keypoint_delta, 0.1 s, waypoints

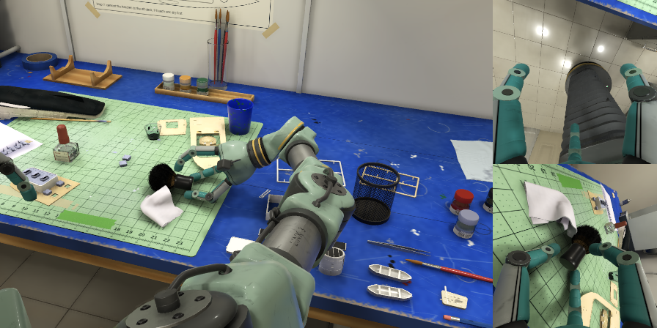R -102 553 781, -88 46 5, -18 -45 88, 51, tips 0 -34 147, 29 17 147, -29 17 147. L -353 376 449, 0 100 0, 87 0 50, 142, tips 0 82 147, 71 -41 147, -71 -41 147. Camera 584, 2 55 84, 100 -4 0

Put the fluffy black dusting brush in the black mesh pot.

R494501500501499504502503496t500500500i500500500m500500500 L500500499501499501501500501
